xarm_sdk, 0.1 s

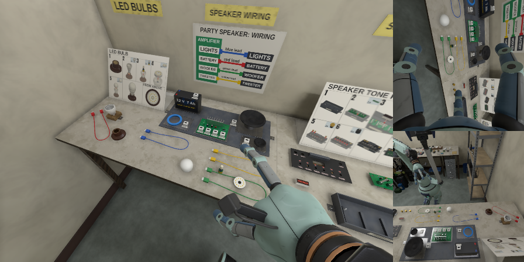R 197 230 300, 49 48 -73, 87 -35 35, 142, tips 0 -82 147, 71 41 147, -71 41 147. Base. Head 36 48. Camera 47 255 597, 54 39 -75, 58 -81 0
arm.set_servo_cartesian([196.8, 229.7, 299.9, 154.5, -35.9, 83.7])
arm.set_gripper_position(850)
arm.move_thumb(0.0, -81.8, 146.7)
arm.move_index(70.7, 40.7, 146.8)
arm.move_middle(-70.7, 40.7, 146.7)
base.move(0.0, 0.0, 0.0)
head.move(35.6, 48.4)

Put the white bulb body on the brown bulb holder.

arm.set_servo_cartesian([196.9, 230.3, 299.7, 154.5, -35.9, 83.7])
base.move(0.0, 8.3, 0.2)
